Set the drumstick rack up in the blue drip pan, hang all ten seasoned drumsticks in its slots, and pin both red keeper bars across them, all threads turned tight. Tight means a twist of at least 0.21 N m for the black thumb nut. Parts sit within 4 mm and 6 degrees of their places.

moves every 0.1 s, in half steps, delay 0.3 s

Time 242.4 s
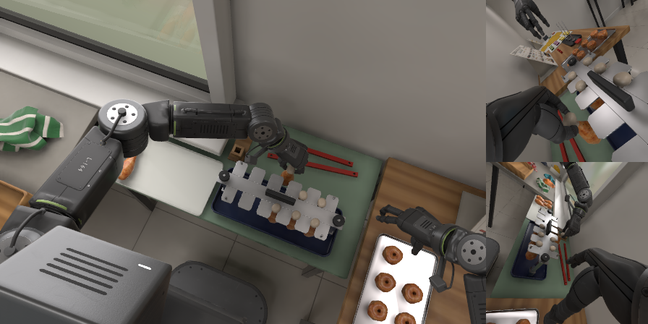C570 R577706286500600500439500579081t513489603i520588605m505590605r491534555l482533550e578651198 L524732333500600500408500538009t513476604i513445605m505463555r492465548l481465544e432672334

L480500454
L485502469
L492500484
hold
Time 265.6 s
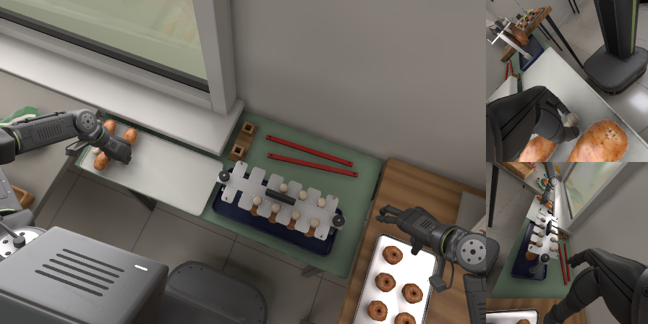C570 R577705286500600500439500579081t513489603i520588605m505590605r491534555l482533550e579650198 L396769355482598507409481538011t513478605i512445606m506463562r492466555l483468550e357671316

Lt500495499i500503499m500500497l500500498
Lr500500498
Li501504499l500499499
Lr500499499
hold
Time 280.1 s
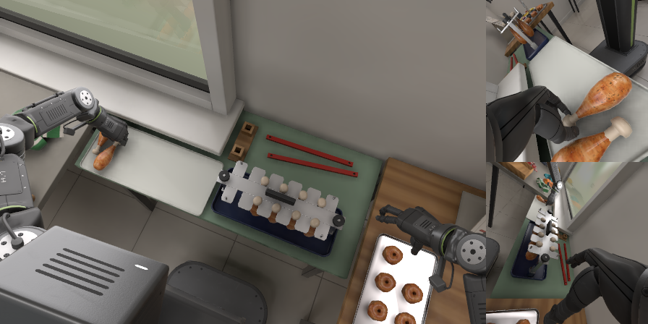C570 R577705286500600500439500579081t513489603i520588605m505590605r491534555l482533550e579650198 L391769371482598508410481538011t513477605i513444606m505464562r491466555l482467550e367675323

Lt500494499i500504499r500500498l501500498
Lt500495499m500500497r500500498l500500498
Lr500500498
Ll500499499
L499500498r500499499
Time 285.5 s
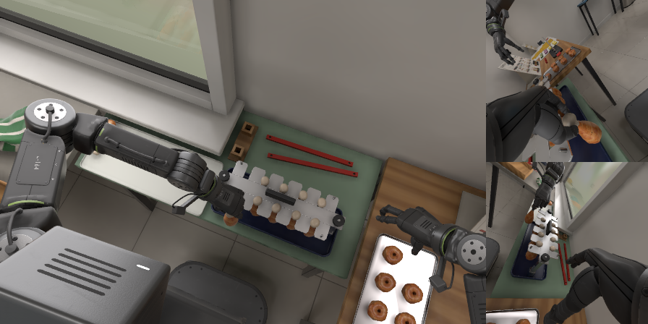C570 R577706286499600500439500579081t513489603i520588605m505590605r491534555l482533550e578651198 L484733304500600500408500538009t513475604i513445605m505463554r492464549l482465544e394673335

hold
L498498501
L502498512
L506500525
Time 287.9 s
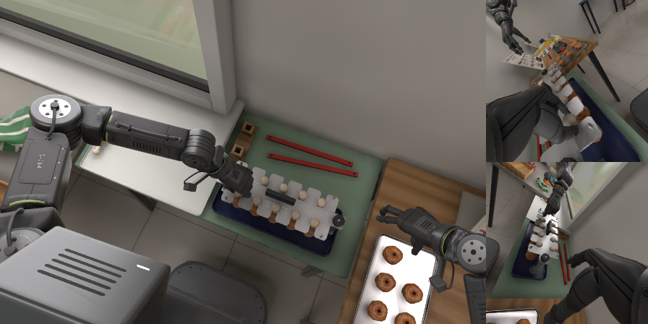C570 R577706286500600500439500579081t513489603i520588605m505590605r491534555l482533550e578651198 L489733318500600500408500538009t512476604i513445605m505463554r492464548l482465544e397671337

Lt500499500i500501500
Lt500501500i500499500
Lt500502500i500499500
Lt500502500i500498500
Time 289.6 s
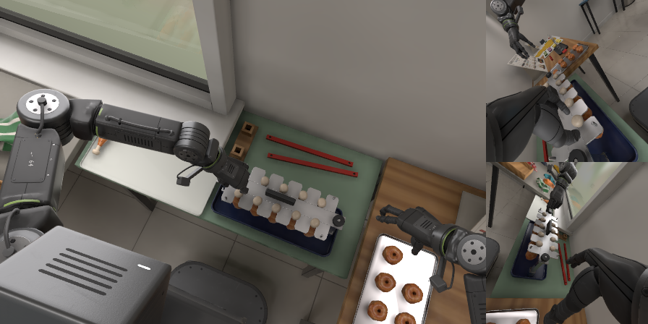C570 R577706286499600500439500579081t513489603i520588605m505590605r491534555l482533550e578651198 L485725319499600501408499539018t512482604i513440605m505463557r492465550l481465545e394667337

L365520549504502511500l500500501
L367530551503502509500r500500503l501501503
L369536550r500499502
L369542550502500506500l500500501
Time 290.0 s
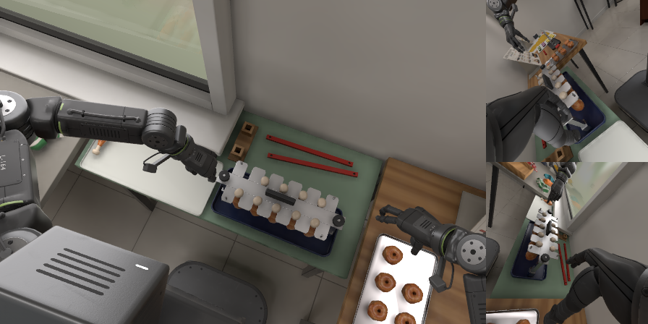C570 R577705286500600500439500579081t513489603i520588605m505590605r491534555l482533550e578651198 L464724327492600504408491539018t512482604i513440605m505464561r492467553l481466547e377662333

L369544550l500500501e435488450
L371544549502500506500
L372542551
L373542549502500506500
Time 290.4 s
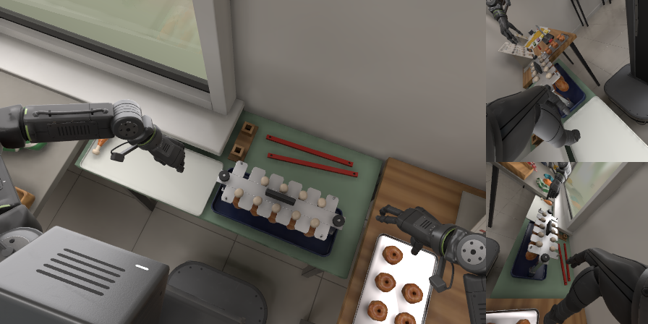C570 R577705286499600500439500579081t513489603i520588605m505590605r491534555l482533550e578651198 L442730336489599505409488540018t512482604i513440605m505464562r492466556l482467550e362661324

L373542549
L373544549
L371544549503500503500
L372544551504500505500
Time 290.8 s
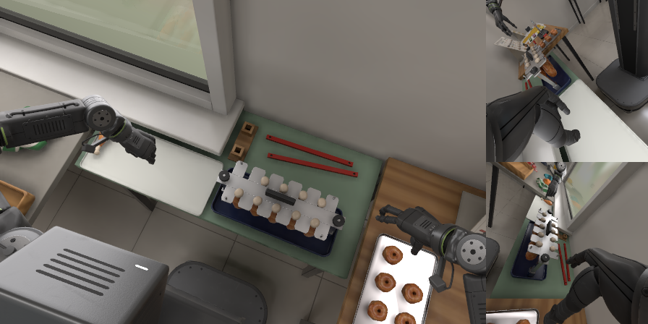C570 R577705286500600500439500579081t513489603i520588605m505590605r491534555l482533550e578651198 L421738344487599506409485539018t512482604i513440605m505464562r492466556l482467550e353659316

L374544551
L375546550502502506500
L381550546e515516514
L396554541
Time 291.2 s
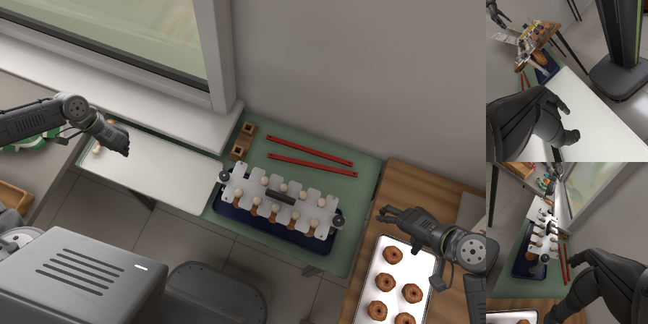C570 R577705286500600500439500579081t513489603i520588605m505590605r491534555l482533550e578651198 L400745353485599506409484539018t512482604i513440605m505464562r492466556l482467550e349659312

L416550532503500503500
L449536519
hold
hold
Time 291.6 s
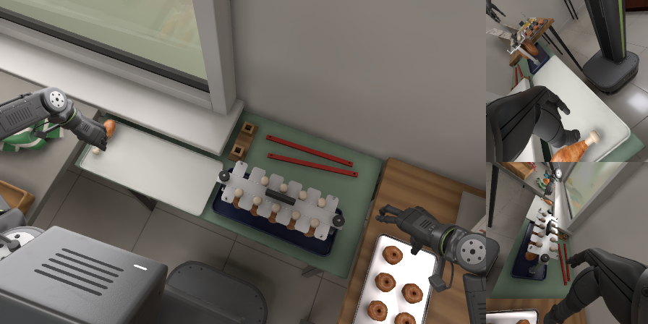C570 R577705286500600500439500579081t513489603i520588605m505590605r491534555l482533550e579650198 L380754361484598507410483540018t512482604i513440605m505464562r492466556l482467550e351662313

hold
hold
hold
hold
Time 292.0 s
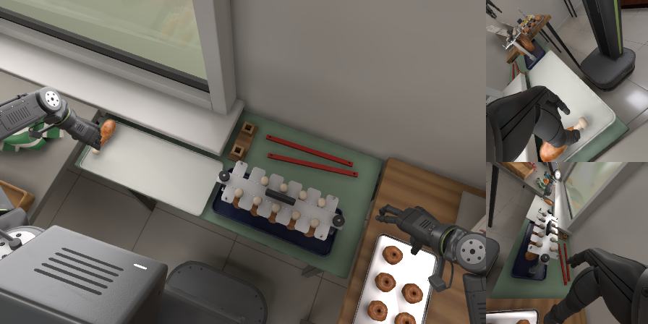C570 R577705286500600500439500579081t513489603i520588605m505590605r491534555l482533550e579650198 L376757363483598507410482540018t512482604i513440605m505464562r492466556l482467550e353665314

hold
L499498498
L501498497
hold
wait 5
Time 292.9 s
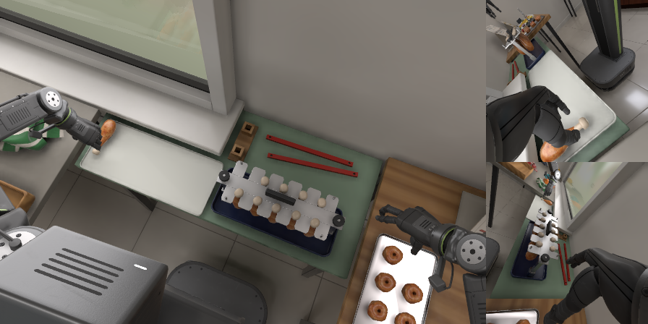C570 R577705286500600500439500579081t513489603i520588605m505590605r491534555l482533550e579650198 L376757363483598508410481540018t512482604i513440605m505464562r492466556l482467550e353665314

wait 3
L501518497
L501538497500498500500
L502550499
L500548500
L500542500
L499534498
L499522496
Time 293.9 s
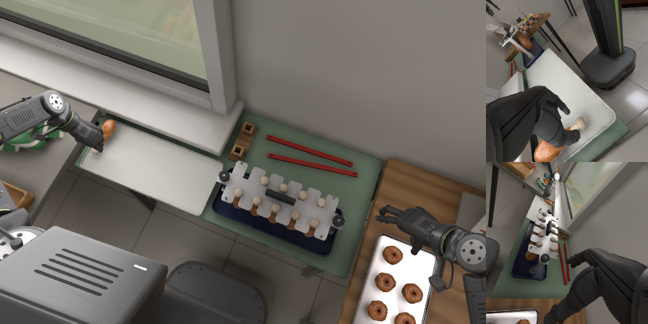C570 R577705286500600500439500579081t513489603i520588605m505590605r491534555l482533550e579650198 L376762363483598507410481539018t512482604i513440605m505464562r492466556l482467550e355668316

hold
hold
L499500498
hold
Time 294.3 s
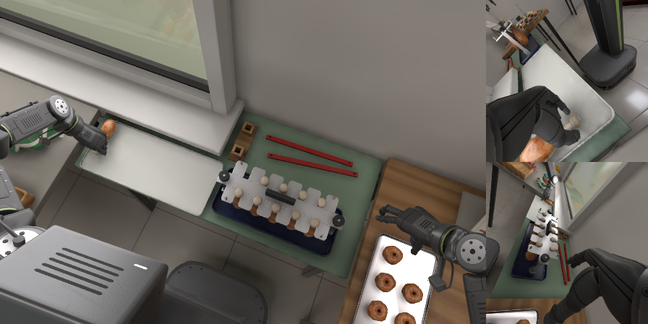C570 R577705286500600500439500579081t513489603i520588605m505590605r491534555l482533550e579650198 L376768363483598507410481539018t512482604i513440605m505464562r492466556l482467550e358672317

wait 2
Lt501496500i500504500
hold
Lt500496500
Lt500496500i500504500
hold
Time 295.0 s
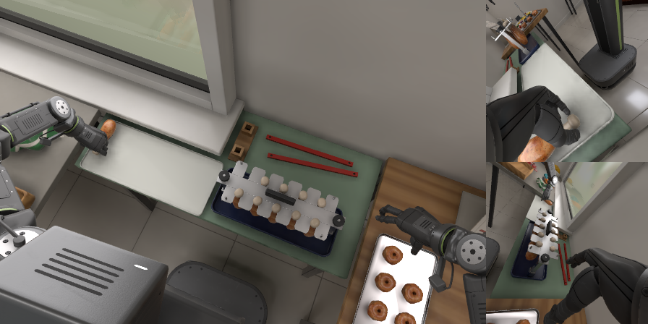C570 R577705286500600500439500579081t513489603i520588605m505590605r491534555l482533550e579650198 L376769363483598507410481539016t513481604i513441605m505464562r492466556l482467550e358672317

Lt500501500i500504500
Lt500498499i500502499l500500499
Lt500495499i500504499m500500498r500500498l500500498
Li500502499
Lm500500497r500500497l501500498
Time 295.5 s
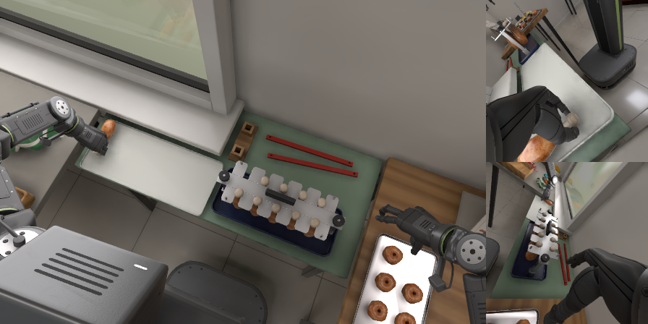C570 R577705286500600500439500579081t513489603i520588605m505590605r491534555l482533550e579650198 L376769363483598507410481539011t513478604i513445605m505464562r492466556l482467550e358672317

Li500503499l501500498
Lm500500498r500500498
Lr500499498l500499499
hold
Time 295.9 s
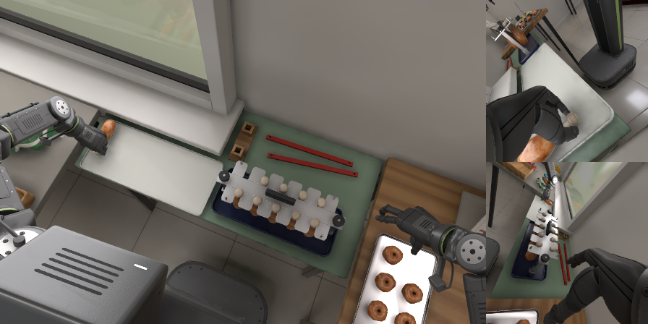C570 R577705286500600500439500579081t513489603i520588605m505590605r491534555l482533550e579650198 L376769363483598507410481539010t513477604i513445605m505464559r492466553l482467548e358672317

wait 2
L498470501496500489500
L499442503490500478500
L501412516488500470500
L510398530489500472500t500496499i501505499m500499499l500500499
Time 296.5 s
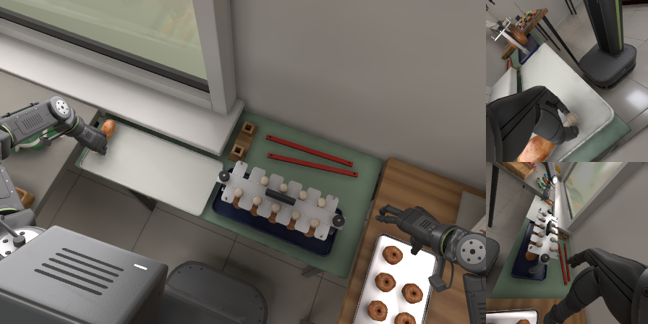C570 R577705286500600500439500579081t513489603i520588605m505590605r491534555l482533550e579650198 L376769363483598507410481539010t513477604i513445605m505464558r492465551l482466547e358672317

L518390549491500480500t500495499r500500499e511472521
L530392558t500494499i501506499m500499498
L549400551t501493499i501506499m500500498r499499498l500500499
L570414533m500500498l500499498
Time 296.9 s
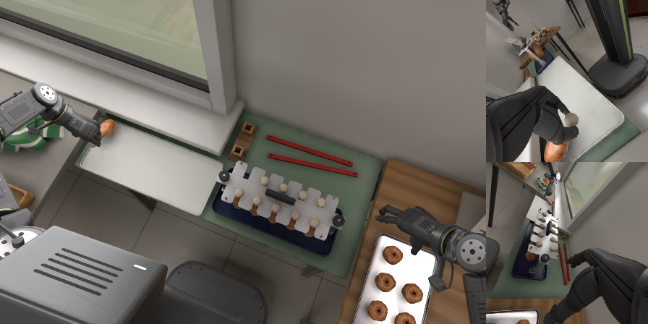C570 R577705286500600500439500579081t513489603i520588605m505590605r491534555l482533550e579650198 L377755366497600502408497539010t512477604i513445605m505463557r492465551l482466546e357669316

L595436500i501507498
L615458472t500496499i500505499
L630474452i500504499m500500501r500500501l501501501e490480495
L636482446
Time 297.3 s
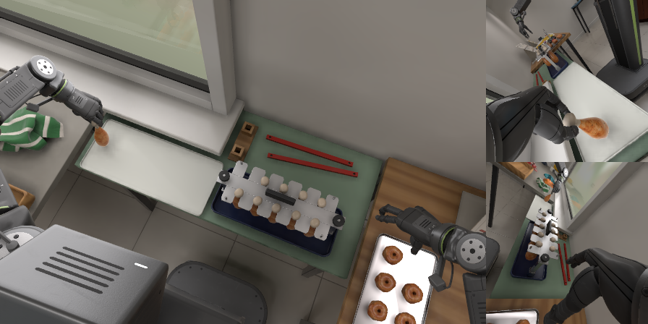C570 R577705287500600500439500579081t513489603i520588605m505590605r491534555l482533550e579651198 L386739374500600500408500540009t513476604i513445605m505463555r491465549l482466544e358664320

L637484444499498498500t500494499i501506499
L637484444t500493498i501507498
L637484442t500492498i501508498r500500499l500499499
L637484444t501492498m500500499e532502527
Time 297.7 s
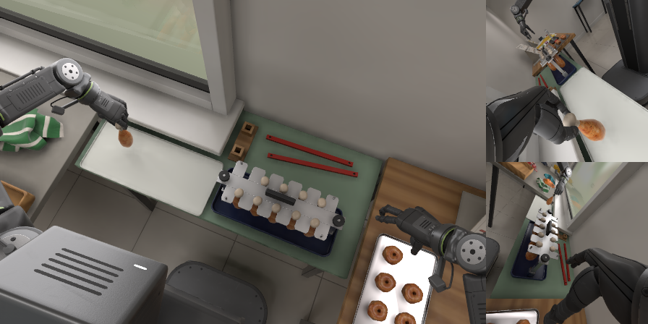C570 R577705286500600500439500579081t513489603i520588605m505590605r491534555l482533550e578650198 L407735367499600500408499540010t512477604i513445605m505463556r491465550l482466545e357661319

L637484444e541500533
L638484446r500500499e554500541
L638484454e566502545
L640486464
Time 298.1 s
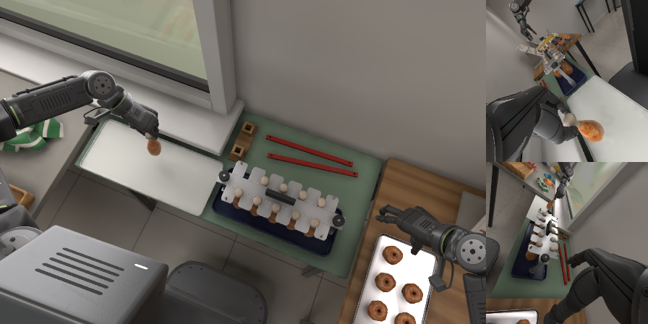C570 R577705286500600500439500579081t513489603i520588605m505590605r491534555l482533550e578650198 L430733358499600500408500539009t512476604i513446605m506463555r491465549l482465544e360661322

L643488480
L644490494
L646492502e623512545
L646496502e627506538
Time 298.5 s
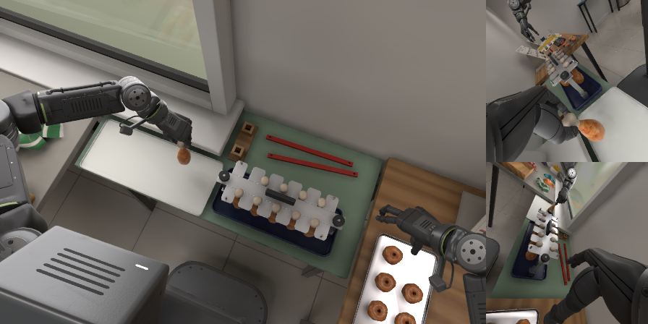C570 R577705286500600500439500579081t513489603i520588605m505590605r491534555l482533550e578651198 L453730351500600499408500539009t513476604i513446605m506463555r491465548l482465544e370661329

L644502490
L637508475
L622512461
L600514452
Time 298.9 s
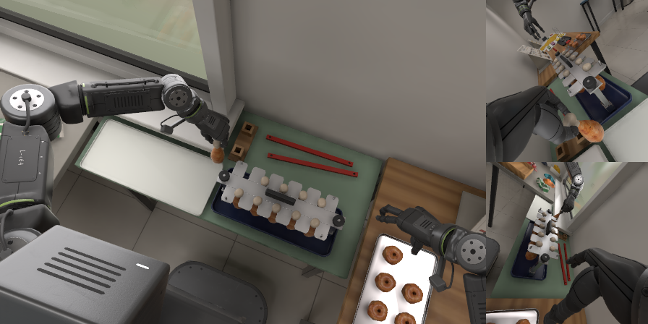C570 R577706286500600500439500579081t513489603i520588605m505590605r491534555l482533550e578651198 L478730351500600499408500539009t513476604i513446605m506463555r491465548l482465544e389663337

L563510462
L530506477
hold
hold
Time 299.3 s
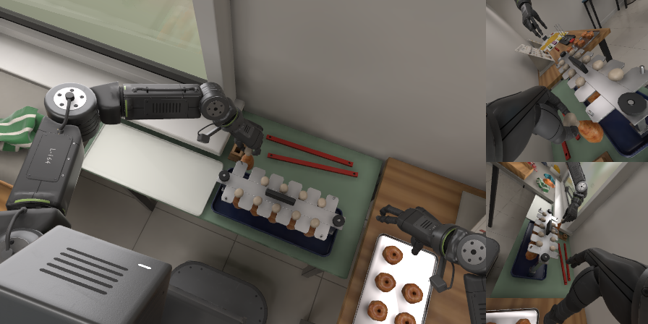C570 R577706286500600500439500579081t513489603i520588605m505590605r491534555l482533550e578651198 L498732345500600499408500539009t513476604i513446605m506463555r491465548l482465544e407665339

hold
hold
hold
hold
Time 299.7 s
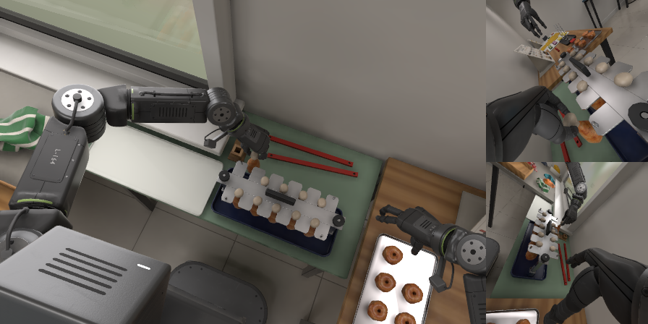C570 R577705286500600500439500579081t513489603i520588605m505590605r491534555l482533550e578651198 L500732344500600499408500539009t513476604i513446605m506463555r491465548l482465544e411666339

hold
L494498500
hold
hold
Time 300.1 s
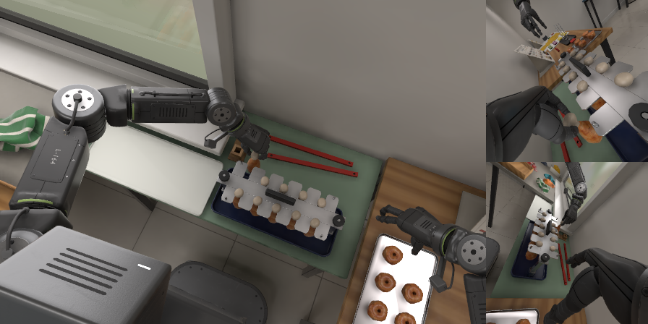C570 R577706286500600500439500579081t513489603i520588605m505590605r491534555l482533550e578651198 L500732344500600500408500539009t513476604i513446605m506463555r491465548l482465544e411666339

hold
hold
hold
hold
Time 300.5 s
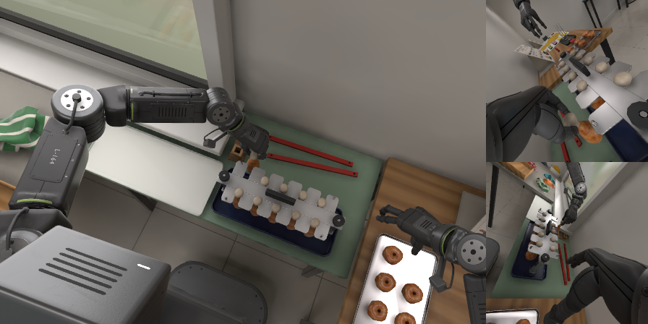C570 R577706286500600500439500579081t513489603i520588605m505590605r491534555l482533550e578651198 L500732344500600500408500539009t513476604i513446605m506463555r491465548l482465544e410666339

hold
hold
hold
L491500480e494490502
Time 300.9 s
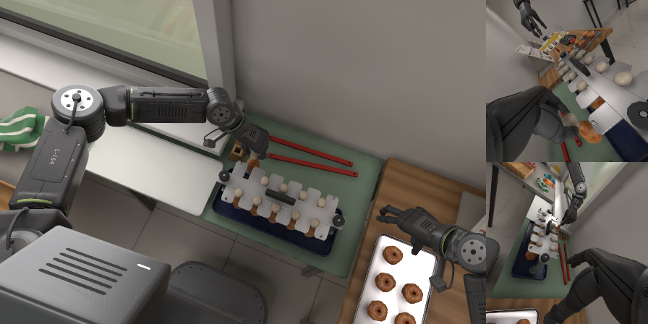C570 R577706286500600500439500579081t513489603i520588605m505590605r491534555l482533550e578651198 L500732344500600500408500539009t513476604i513446605m506463555r491465548l482465544e410666339

L485502461
L477502444
L474500441
L478500446
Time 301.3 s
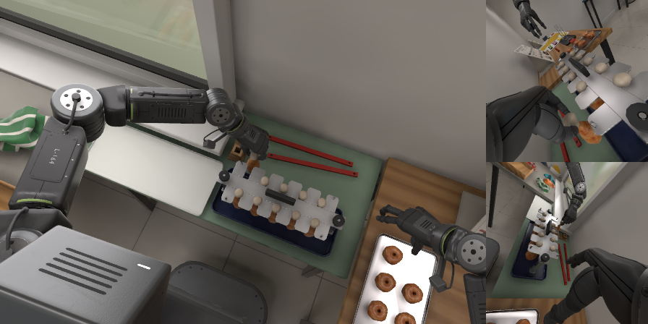C570 R577706286500600500439500579081t513489603i520588605m505590605r491534555l482533550e578651198 L500732342500600500408500539009t513476604i513446605m506463555r491465548l482465544e410666339

L480502454
L487500468
hold
hold
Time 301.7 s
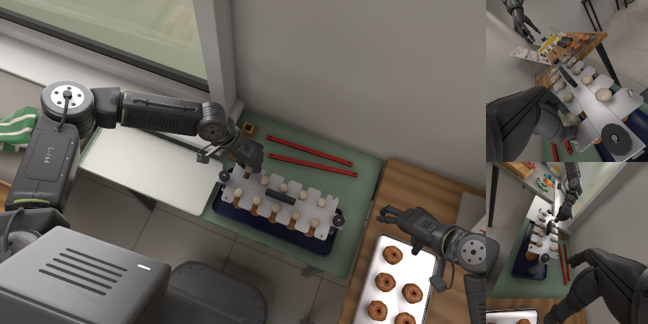C570 R577706286499600500439500579081t513489603i520588605m505590605r491534555l482533550e578651198 L496733333500600500408500539009t512476604i513445605m506463555r491465548l482465544e406663339

hold
hold
hold
hold
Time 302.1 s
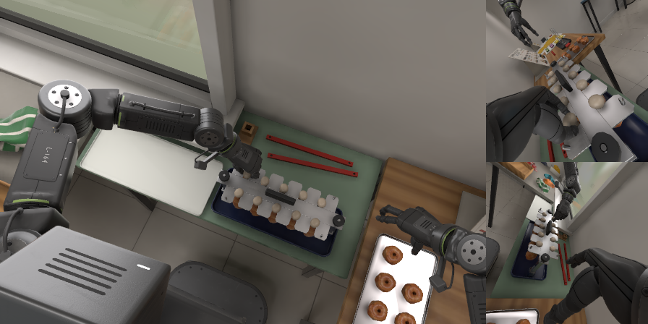C570 R577706286500600500439500579081t513489603i520588605m505590605r491534555l482533550e578651198 L495733331500600500408500539009t513476604i513445605m506463555r491465548l482465544e405663340

hold
Rt500506502i500498501m500498500 L497500499t500494499i501507499
Rt500512502i500493501m500493500 Lt500498499i500503499
Rt500516501i500488501m500488500 Lt500501500i500499500
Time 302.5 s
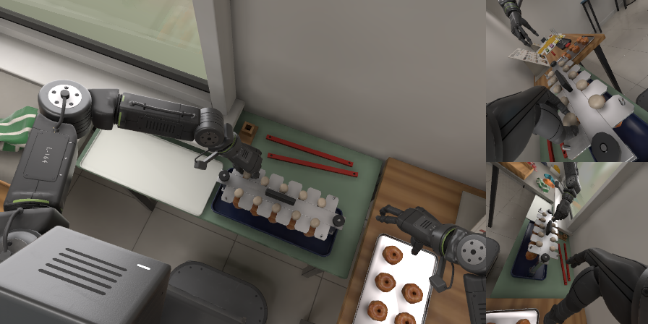C570 R577706286500600500439500579081t513489603i520588605m505590605r491534555l482533550e578651198 L495733331500600500408500539009t513476604i513445605m506463555r491465548l482465544e405663340

Ri500489500m500488500
Rt500508499i500491499m500488500 Lt500501500i500498500
Rt500509500i500490500m500488500 Lt500502500i500498500
Rt500513500i500489500m500488500 Lt500504500i500496500
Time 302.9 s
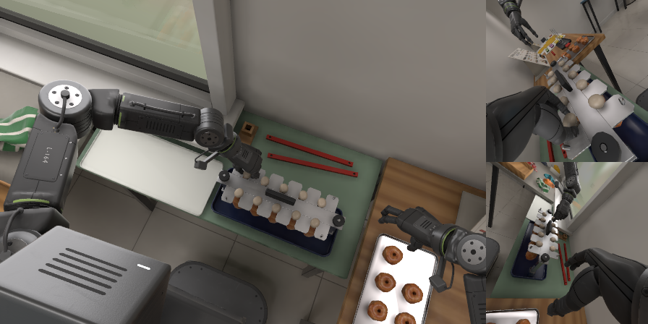C570 R577706286500600500439500579068t513501605i520580606m505583605r491534555l482533550e578651198 L495733331500600500408500539011t512477604i512445605m506463555r491465548l482465544e405663339

Rt500512500i500488500m500488500
Rt500502500i500499500m500499500 Lm500501503r500501502l500501502
Rt501509498i499495499m500495499r500500499l501500499 Lm500500505r500502503l500502503
Rt500502500i500496500m500496500r501500500l501500500 Lm500500505r500501505
